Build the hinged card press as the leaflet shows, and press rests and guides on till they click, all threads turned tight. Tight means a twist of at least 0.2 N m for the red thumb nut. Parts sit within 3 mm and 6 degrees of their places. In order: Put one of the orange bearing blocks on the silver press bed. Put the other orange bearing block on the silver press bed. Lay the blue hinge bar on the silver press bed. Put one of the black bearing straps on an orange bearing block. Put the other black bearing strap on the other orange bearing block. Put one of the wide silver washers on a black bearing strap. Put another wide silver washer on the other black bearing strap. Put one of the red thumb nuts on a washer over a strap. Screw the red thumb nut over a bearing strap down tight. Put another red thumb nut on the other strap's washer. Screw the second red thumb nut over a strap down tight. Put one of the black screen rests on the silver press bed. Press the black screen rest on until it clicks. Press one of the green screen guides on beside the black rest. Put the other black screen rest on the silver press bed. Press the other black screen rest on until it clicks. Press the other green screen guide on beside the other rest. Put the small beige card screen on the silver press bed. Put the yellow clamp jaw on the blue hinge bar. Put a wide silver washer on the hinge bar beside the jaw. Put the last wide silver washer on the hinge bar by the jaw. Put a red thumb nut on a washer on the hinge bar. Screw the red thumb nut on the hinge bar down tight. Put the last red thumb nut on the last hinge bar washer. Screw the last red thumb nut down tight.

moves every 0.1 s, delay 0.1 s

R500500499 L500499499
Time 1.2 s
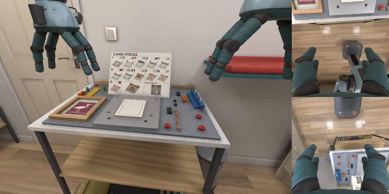C526 R546514305500600500402500519112t519434631i519566631m481566631r481434631e573497244 L451518333500600500598500481111t519566631i519434631m481434631r481566631e425500272 E511526

R500498499 L500498499
R500494499e500494501 L500493499e501494501
R501487499e500487501 L500487499e500487501
R501479498e501479500 L500479498e500479500
R501472498e499475501 L500472498e501475501
R500466498e492471501 L501466498e506471501
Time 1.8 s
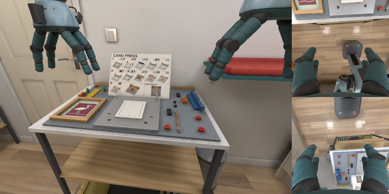C526 R546514306500600500402500519112t519434631i519566631m481566631r481434631e573497244 L451518333500600500598500481111t519566631i519434631m481434631r481566631e426500272 E511526

R500466499e494471501 L501466499e505471502
R500467499e493470500 L501467499e506470501
R500471499e500472502 L500471499e501472501
R500471499e500472501 L500471499e500472501
R500471499e501472501 L500471499e499472501
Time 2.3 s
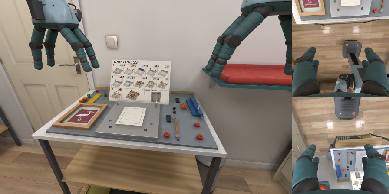C526 R546512305500600500402500519112t519434631i519566631m481566631r481434631e571497244 L451516333500600500598500481111t519566631i519434631m481434631r481566631e427500272 E511526

R501471499e501471501 L501471499e500471501
R501471498e501471501 L501471498e500471501
R501470498e498471500 L501470498e502470500
R500471498e499471501 L500470498e501471501
R500471499e499471501 L500470499e501471501
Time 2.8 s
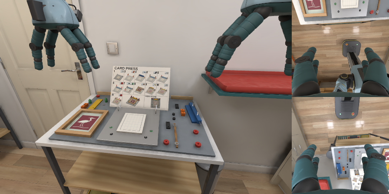C526 R546512305500600500402500519112t519434631i519566631m481566631r481434631e571497244 L451516333500600500598500481111t519566631i519434631m481434631r481566631e427500272 E511526

R500471499e501471502 L500470499e500471502
R500470499e499471501 L500470499e501471501
R501471499e502472502 L501471499e499472502
R501475498e506473501 L501475498e496472500
R501482498e507477500 L501482498e495477500
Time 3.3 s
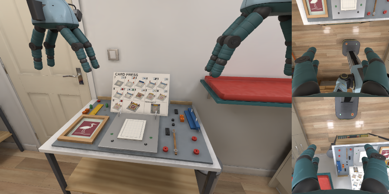C526 R546512305500600500402500519112t519434631i519566631m481566631r481434631e571497244 L451516333500600500598500481111t519566631i519434631m481434631r481566631e427500272 E511526

R500490498
hold
hold
hold
E501503
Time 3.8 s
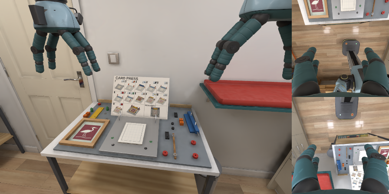C526 R546514305500600500402500519112t519434631i519566631m481566631r481434631e573497244 L451518333500600500598500481111t519566631i519434631m481434631r481566631e425500271 E511526

E504521
E510550
E515578
E518589
L500499499 E515576
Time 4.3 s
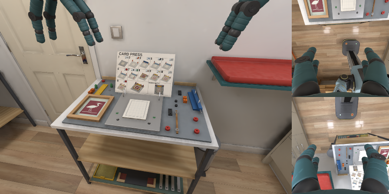C538 R549510305500600500403500523112t519434631i519566631m481566631r481434631e573493243 L456514336500600500597500477111t519566631i519434631m481434631r481566631e427496276 E513538

hold
hold
hold
hold
hold
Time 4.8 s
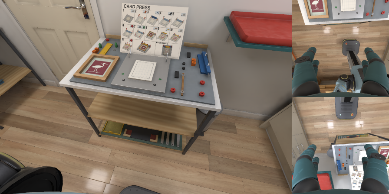C550 R553505305500600500404500527112t519434631i519566631m481566631r481434631e574488242 L460509341500600500596500473111t519566631i519434631m481434631r481566631e429492282 E516550

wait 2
R505508496t500509500i500491500m500491500r500509500e511502497 L496509499500499500500t500490500i500510500m500510500r500490500
R510518493500499500500t500512500i500488500m500488500r500512500e524505493 L492520499500498500500t500488500i500512500m500512500r500488500e478508502
R517532489t500511500i500489500m500489500r500511500e542511490 L487536499500497500500t500489500i500511500m500511500r500489500e461516505
R522543485500498500500t500511499i500490499m500490499r500510499e555519490 L483548499500496500500t500489500i500511500m500511500r500489500e450526509
R526550483500498500500t500511500i500489500m500489500r500511500e563528491 L480558500500495500500t500489500i500511500m500511500r500489500e446535512
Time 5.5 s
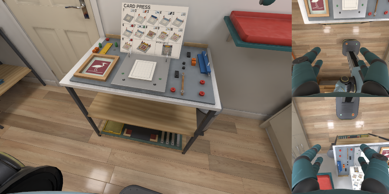C550 R556512303500600500404500527092t519447631i519554632m481554632r481446632e580490240 L458516341500600499597500475091t519554631i519446631m481446631r481554631e424494282 E516550

R528554482500497500500t500503500i500498500m500498500r500502500e563536492 L479563500500494500500t500489500i500511500m500511500r500489500e446543514
R529555481t500512500i500481500m500481500r500519500 L478565500501494500500t500489500i500511500m500511500r500489500e449549515
R529556481500498500500t500503500i500496500m500496500r500504500 L477565500501493499500t500489500i500511500m500511500r500489500e453554514
R529556480500498500500i500497499m500497499r500503499 L474564499501493499500t500489500i500511500m500511500r500489500e458556510
R528557480500497500500 L471563499500492499500t500488500i500511500m500511500r500489500e463556506
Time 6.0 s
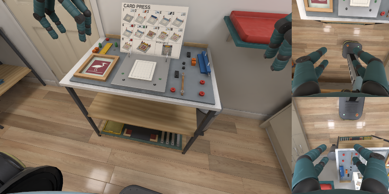C550 R567533297501600501403500524066t519459631i519541632m481541632r481459632e603501235 L449542342500600500599500483058t519536631i519462632m481462632r481538632e403510287 E516550

R528557480e538542484 L468562500500492500500t500495500i500511500m500511500r500489500e467553500
R529557481499497500500i500501500m500501500r500499500 L466560501500491500500t500495500i500505500m500505500r500495500
R529557481 L464559501500490501500t500498499m500502499
R529557481500497500500 L461558501500490501500t500491498i500510497m500510497r500490497
R528556481 L458556500500489501500t500499499i500502499m500502499r500498499
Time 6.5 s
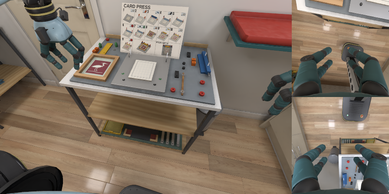C550 R579556290500600500402500520070t519457631i519543631m481543631r481457631e618517228 L436566342500600500600500495038t519526631i519472632m481472631r481528632e389531286 E516550

R528556481500497500500 L456554500500488500500t500494499i500510498m500510498r500490498
R528557481 L455551500500488500500t500503501i500498501m500498501r500502501
R528557481499497500500 L457546501500488500500
R528555482 L463537501500490501500
R526551483500498500500 L472527500500493501500
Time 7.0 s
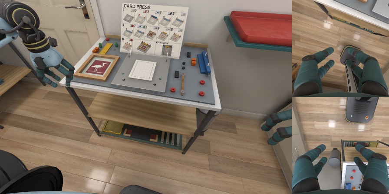C550 R590579283499600500401499517070t519457631i519543631m481543631r481457631e626536218 L419587343501600500599499511032t519525631i519476631m481476631r481524631e382547279 E516550

R522542485 L483516500501496501500
R517532488500499499500 L492508499
R510520492500499499500
hold
hold
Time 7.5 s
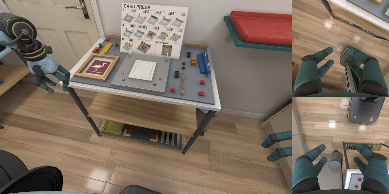C550 R597594279500600500401500515070t519457631i519543631m481543631r481457631e626550209 L413593344500600500599500516034t519525631i519475631m481475631r481525631e380552276 E516550

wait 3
L500499499
R501499499
L500498498
hold
R500499498
L500499499
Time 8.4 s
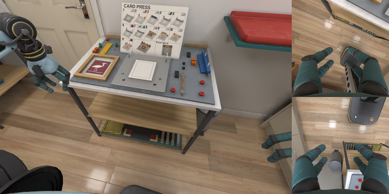C550 R598594279500600500401500515070t519457631i519543631m481543631r481457631e626551208 L413592343500600500599500516034t519525631i519475631m481475631r481525631e380552275 E516550

hold
hold
R500500499
B506503494
B515507485
B527512473
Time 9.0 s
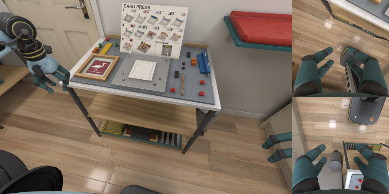C550 R598594279500600500401500515070t519457631i519543631m481543631r481457631e626551209 L413592344500600501599500516034t519525631i519475631m481475631r481525631e380552276 E516550

B537517463
B546521454
B553524447
B558525442
B561526439
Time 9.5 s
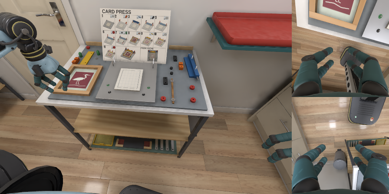C550 R598594279500600500401500515070t519457631i519543631m481543631r481457631e627551209 L413592344500600501599500516034t519525631i519475631m481475631r481525631e381552276 E516550

B562526439
B560526440
B556524444
B550522450
B542519458
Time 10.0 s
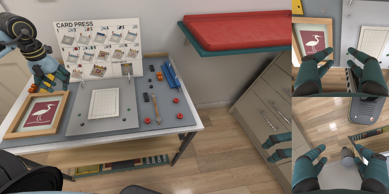C550 R598594278500600500401500515070t519457631i519543631m481543631r481457631e627551207 L413593343500600500599500516034t519525631i519475631m481475631r481525631e381552275 E516550

B533515467
B522510477
B511505489
hold
hold
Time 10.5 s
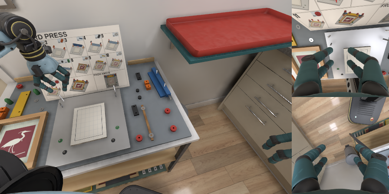C550 R598594277500600500401500515070t519457631i519543631m481543631r481457631e626551206 L413593343500600500599500516034t519525631i519475631m481475631r481525631e380552274 E516550

hold
hold
hold
hold
hold
